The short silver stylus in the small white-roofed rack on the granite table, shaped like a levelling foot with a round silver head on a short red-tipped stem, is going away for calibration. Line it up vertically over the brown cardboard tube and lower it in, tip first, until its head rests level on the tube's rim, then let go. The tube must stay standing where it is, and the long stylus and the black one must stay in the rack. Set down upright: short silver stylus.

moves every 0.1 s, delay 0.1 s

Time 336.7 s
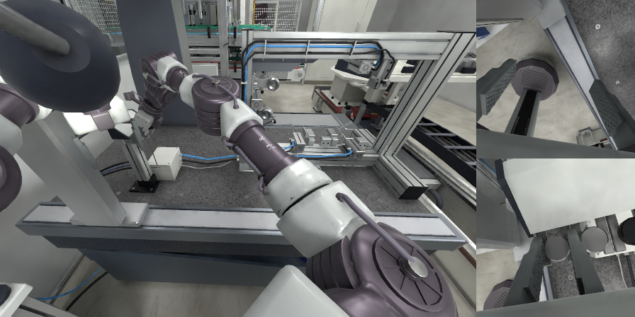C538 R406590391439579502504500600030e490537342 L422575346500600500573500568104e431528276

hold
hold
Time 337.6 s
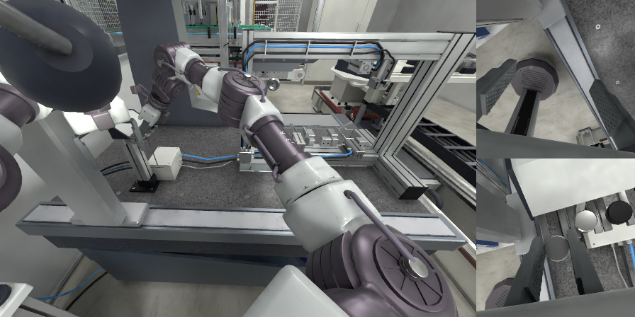C538 R416584391439579505507500600030e507536350 L422575346500600500573500568104e431528276

R553505497499504500500
R552508497499503500500
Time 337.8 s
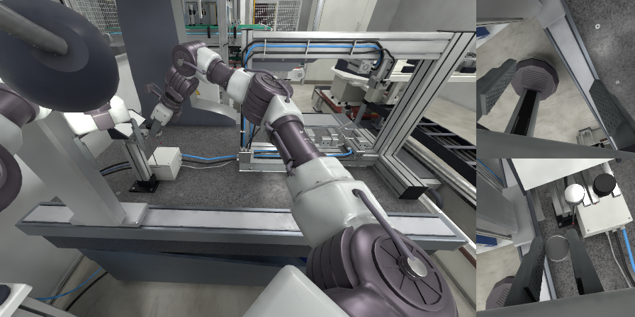C538 R427583391439579508511499599030e521539354 L422575346500600500573500568104e430528275

R552510498499503500500
R553511499
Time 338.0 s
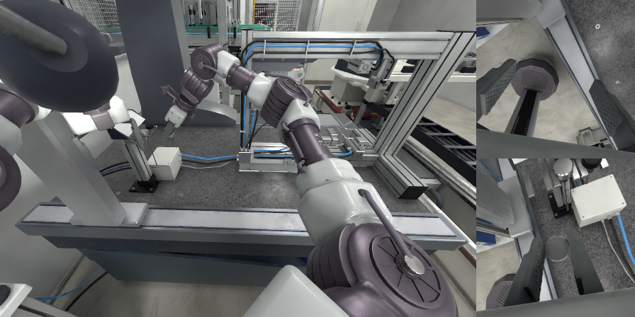C538 R441586391439579509514499599030e539543356 L421575346500600500573500568104e430528275

R553511498499502500500
R553511498
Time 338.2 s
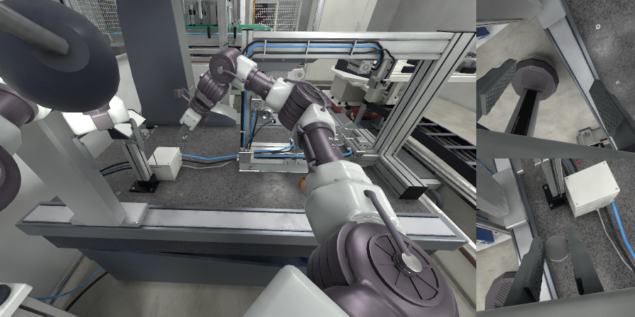C538 R449587391439579510516500599030e544545356 L421575346500600500573500568104e430528276

R553511498500502499500
R553510499500502499500
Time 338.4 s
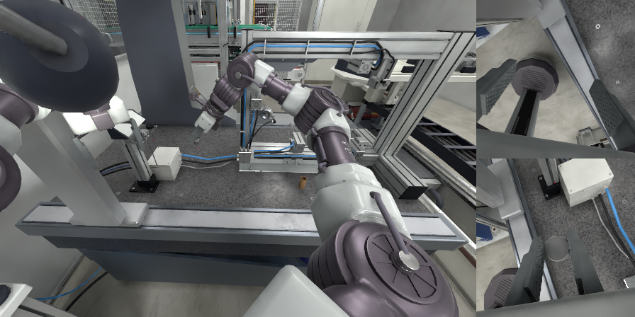C538 R460590391439578511517500598030e554548354 L421575346500600500573500568104e430528276

R553510499500502500500
R552510499500502500500
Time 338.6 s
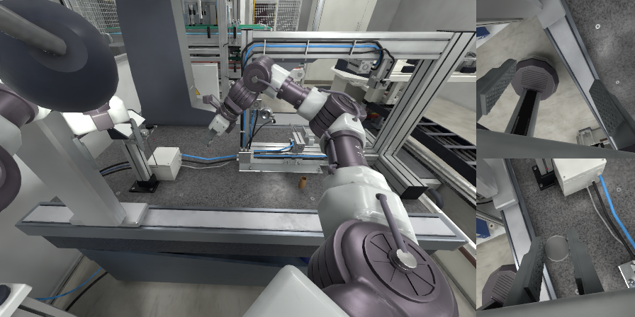C538 R471592391440579512519500598030e564550352 L421575346500600500573500568104e430528276

R552510499500502500500
R552510499500502500500
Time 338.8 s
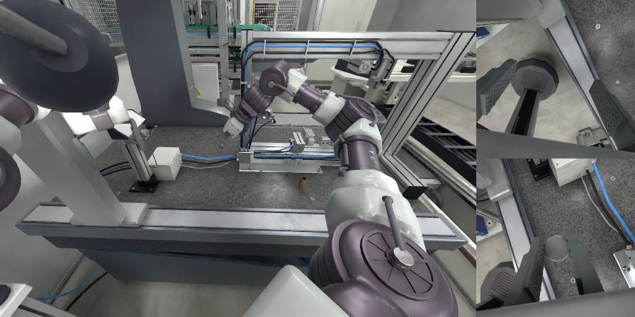C538 R482595391440579513521500598030e574551348 L421575346500600500573500568104e430528276

R552510499499502500500
R552510499499502499500
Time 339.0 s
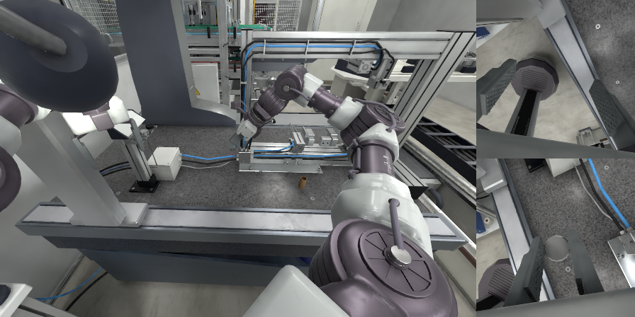C538 R493597391440578514522500598030e582553344 L421575346500600500573500568104e430528276

R552510499500502499500
R553510499500502500500
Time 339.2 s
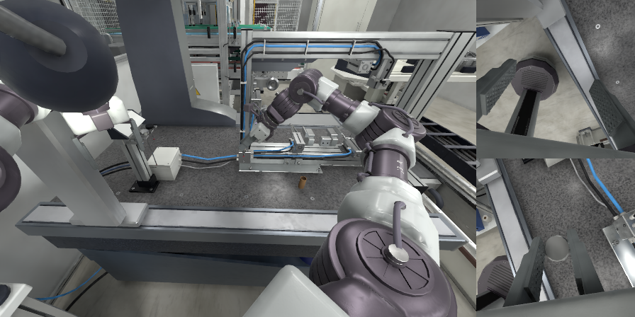C538 R504599392440579514523500597030e589553339 L421575346500600500573500568104e429528276

R552509500500502500500
R553510500500503500500
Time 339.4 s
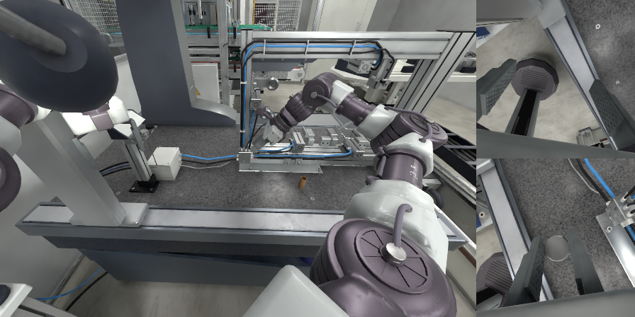C538 R515602392440579515525500597030e596553334 L421575346500600500573500568104e429528276

R553510499
R552510499500502500500e516502483
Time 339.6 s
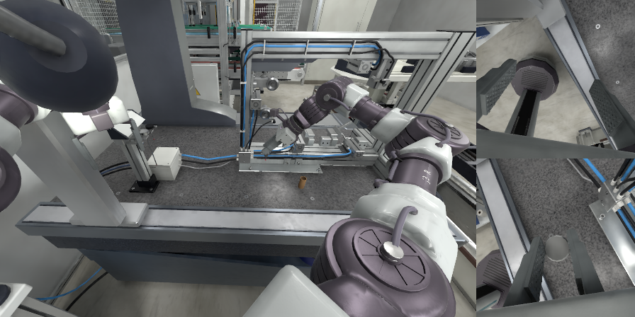C538 R526604392440579516527500596030e601553328 L421575346500600500573500568104e429529276

R551509500500503499500e512504486
R552510500
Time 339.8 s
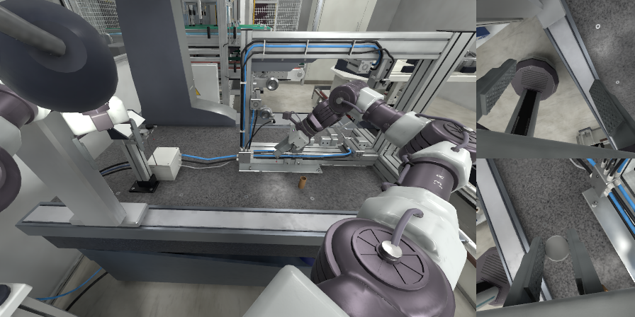C538 R537606392441579517528500596030e605554324 L421575346500600500573500568104e429529276

R552511499500502500500
R552511499500502500500
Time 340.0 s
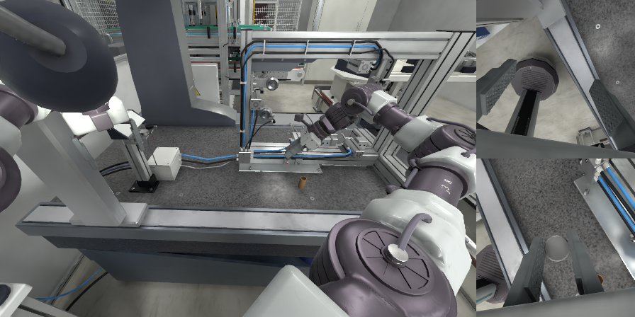C538 R549609393441579518530500595030e607554321 L421575346500600500573500568104e429529276

R552514500500503499500
R548518501
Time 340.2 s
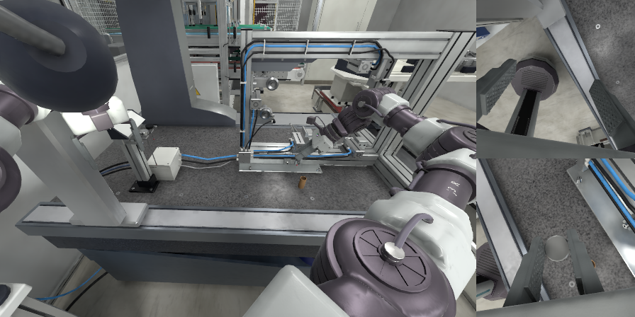C538 R560611393441579519531500595030e609553318 L421575346500600500573500568104e429529276

R536528503501502500500
R522535504
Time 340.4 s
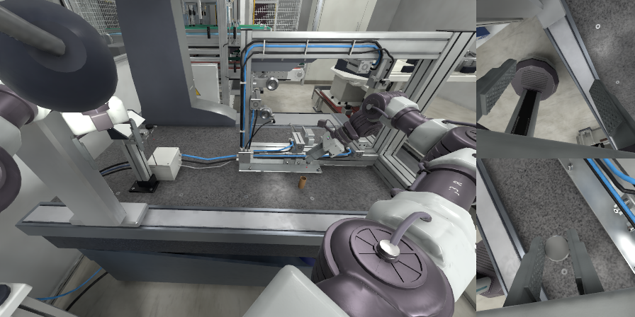C538 R570615393442579520533500595030e609553318 L421575346500600500573500568104e429529276

R510533504
R501524503500501499500
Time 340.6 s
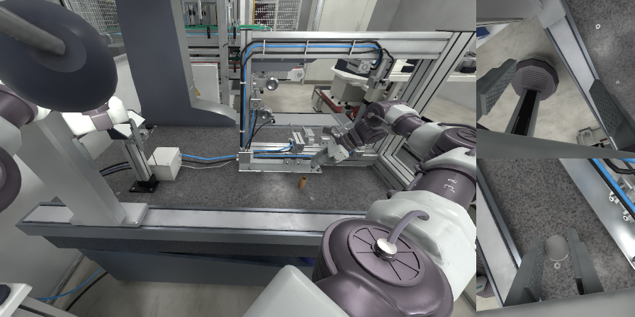C538 R575623395441578521533500594030e609553318 L421575346500600500573500568104e429529276

R498513501
hold
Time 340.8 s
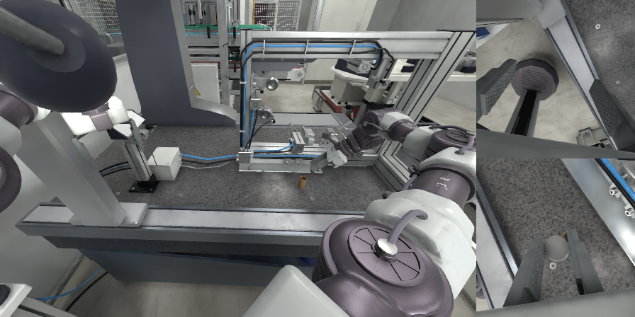C538 R576629396442579521534500594030e608555319 L421575346500600500573500568104e429529276

hold
hold
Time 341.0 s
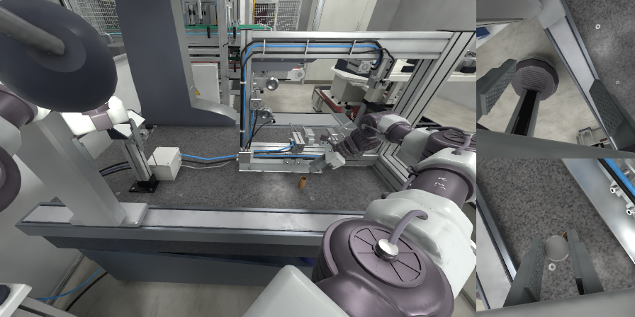C538 R576630396442579521534500594030e608555319 L421575346500600500573500568104e429529276

hold
hold
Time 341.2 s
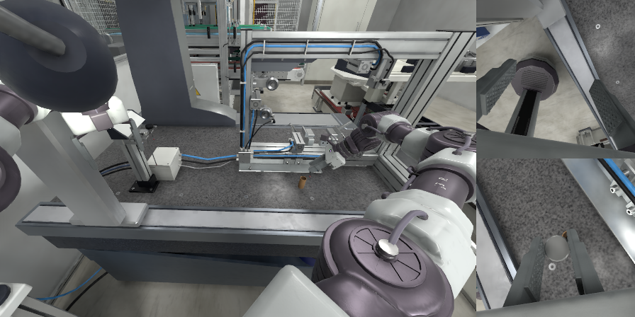C538 R576630396442579521534500594030e608555319 L421575346500600500573500568104e429529276

R499498498
R499498497
hold
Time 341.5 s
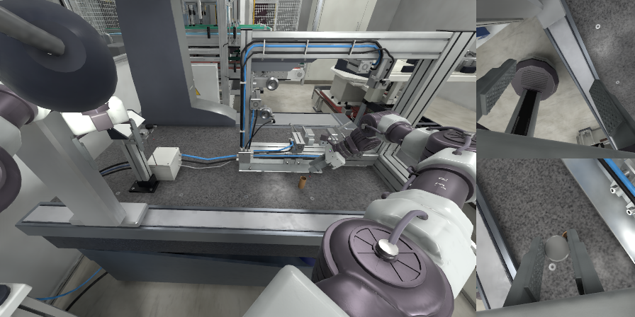C538 R575629396442579521534500594030e608555319 L421575346500600500573500568104e429529276

hold
hold
